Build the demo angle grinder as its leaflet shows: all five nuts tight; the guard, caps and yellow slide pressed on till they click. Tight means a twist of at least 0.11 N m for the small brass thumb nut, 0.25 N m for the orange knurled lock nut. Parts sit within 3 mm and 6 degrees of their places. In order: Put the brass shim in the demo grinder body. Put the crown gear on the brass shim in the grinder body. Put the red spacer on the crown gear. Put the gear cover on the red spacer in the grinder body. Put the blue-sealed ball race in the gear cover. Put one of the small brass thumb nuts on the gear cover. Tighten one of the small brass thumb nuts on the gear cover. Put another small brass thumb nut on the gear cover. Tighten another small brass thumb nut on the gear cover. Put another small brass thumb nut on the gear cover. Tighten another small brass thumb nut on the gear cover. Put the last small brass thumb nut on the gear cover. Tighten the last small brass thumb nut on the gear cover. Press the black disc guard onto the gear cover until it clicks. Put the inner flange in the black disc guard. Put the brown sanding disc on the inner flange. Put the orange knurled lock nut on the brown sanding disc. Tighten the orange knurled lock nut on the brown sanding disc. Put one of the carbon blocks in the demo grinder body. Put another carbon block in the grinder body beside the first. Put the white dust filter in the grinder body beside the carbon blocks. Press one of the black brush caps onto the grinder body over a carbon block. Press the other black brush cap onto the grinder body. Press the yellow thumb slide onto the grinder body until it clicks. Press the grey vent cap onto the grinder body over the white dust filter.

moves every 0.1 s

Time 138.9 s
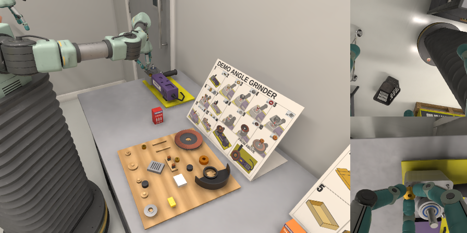C537 R460633548500600500600500495012t500488646i513508646m487508646e455578477 L306577540500600500595500468142t500582647i571459647m429459647e239538533

R499504498
R500503498
hold
R499500499
Rt499506497i489494495m513495494
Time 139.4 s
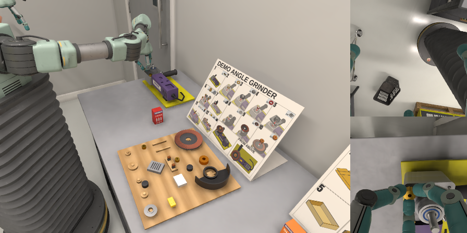C537 R461635548500600500600500495012t500488646i513508646m487508646e455579477 L306577540500600500595500468142t500582647i571459647m429459647e239538533

hold
hold
R500500499t499512493i482491489m519491488
R500501499t499519489i473486481m527486480
R499502499t499520488i472485479m528485479
